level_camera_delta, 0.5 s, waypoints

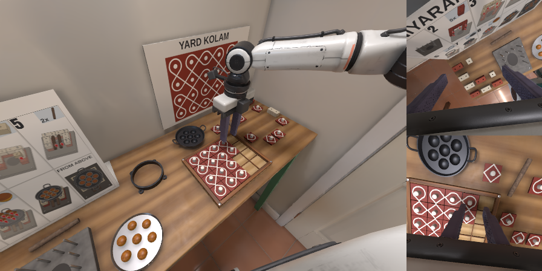R 90 389 392, 0 100 0, 77 0 63, 40. L -470 212 -2, 0 100 0, 96 0 28, 128. Base. Head -16 45. Camera 450, 0 71 71, 100 0 0

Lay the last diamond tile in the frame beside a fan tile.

R472513579500529500500 B500500500
